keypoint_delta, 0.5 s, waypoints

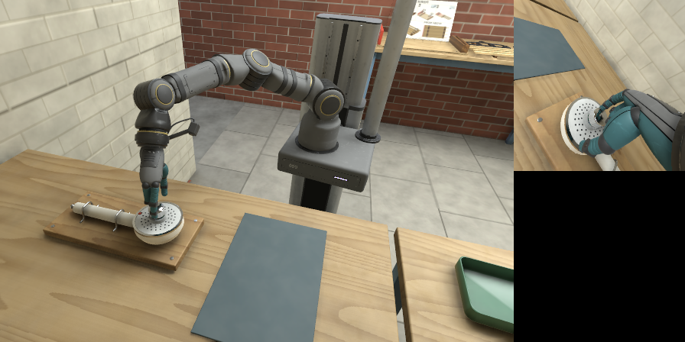R -190 427 470, 0 100 0, -4 0 -100, 38, tips 13 8 105, 13 80 105, 6 37 62. Base. Camera 518, 2 59 81, 100 -3 0

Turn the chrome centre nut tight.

R484502520500500495500500505t500500500i499489500m500499499 B500499500
